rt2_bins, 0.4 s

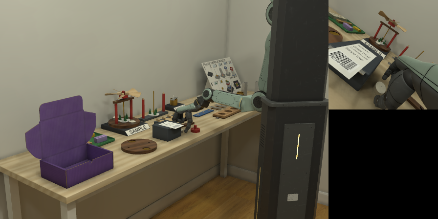R 479 381 27, 4 19 -98, 62 77 17, 33, tips 19 20 149, 19 92 150, 8 53 90, -13 48 79. Base. Camera -1646 726 735, 96 -11 -27, -12 -99 0

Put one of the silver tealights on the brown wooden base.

0 130 130 124 96 135 130 183 128 128 128 128 128 128 128 128 128 128 128 128 128 128 128
